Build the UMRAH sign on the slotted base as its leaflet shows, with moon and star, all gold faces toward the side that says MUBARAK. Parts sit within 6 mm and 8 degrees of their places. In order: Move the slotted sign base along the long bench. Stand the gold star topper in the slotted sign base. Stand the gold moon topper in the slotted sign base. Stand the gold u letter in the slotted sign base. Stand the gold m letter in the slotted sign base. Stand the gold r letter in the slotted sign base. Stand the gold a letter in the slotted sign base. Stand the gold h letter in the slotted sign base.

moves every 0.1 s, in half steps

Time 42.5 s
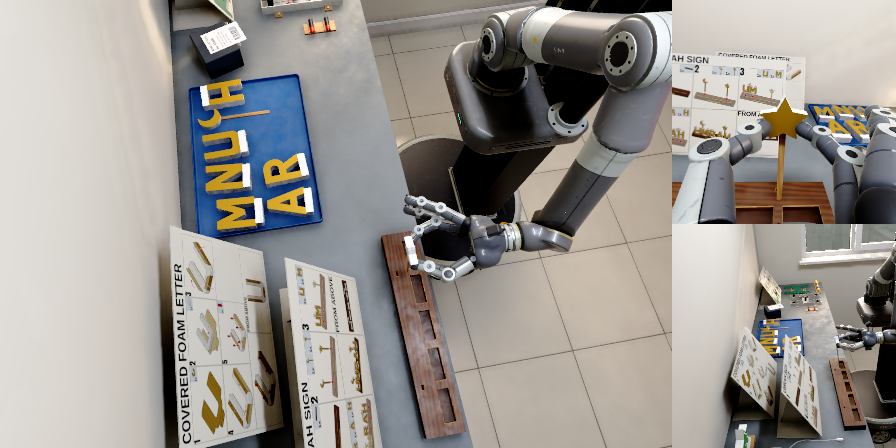C569 R541729319401510487487499599030t500472676i530607670m500525678r470607670e610630364

R500500500499498504500i500503498r500503498
R500502500499498508500
R502504500498500510500
R502502500498500510500
R500502500498500510500
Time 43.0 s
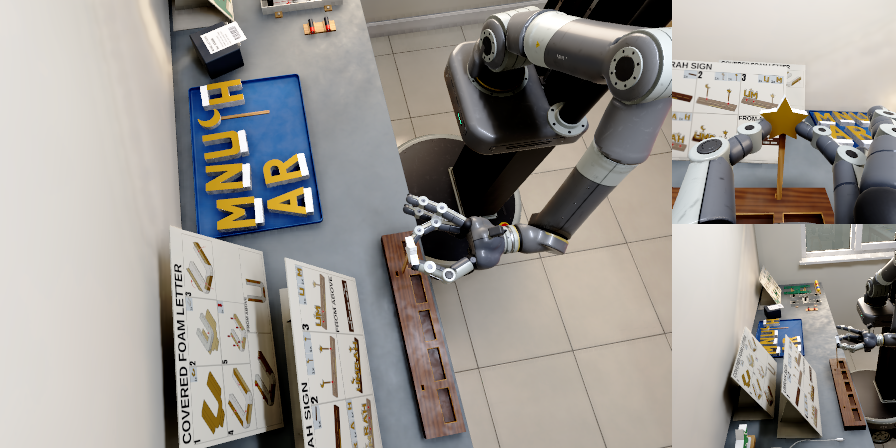C569 R541729319401502486486499599030t500472676i530609669m500525678r470610669e613634361

R498502500498500510500
R500506500499500508500
R500510500499500504500
R500510502
R500506502
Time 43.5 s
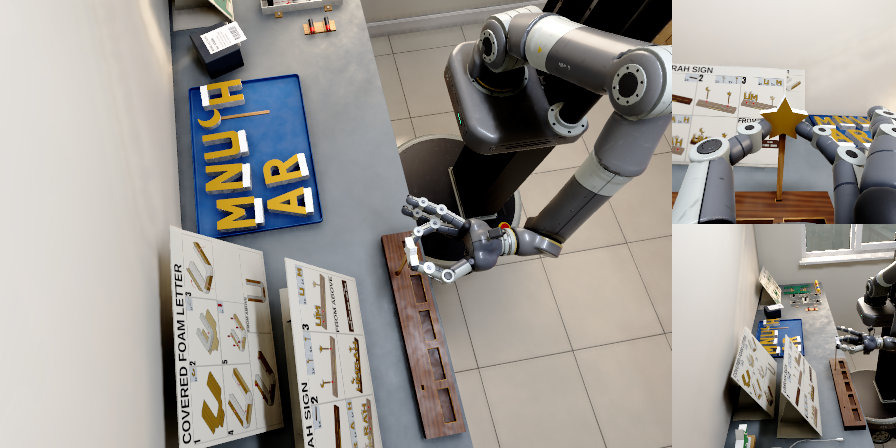C569 R541731319401497486486500599030t500472676i530609669m500525678r470610669e616639358

R500504500
R500502500
hold
hold
R498500502
R496502503
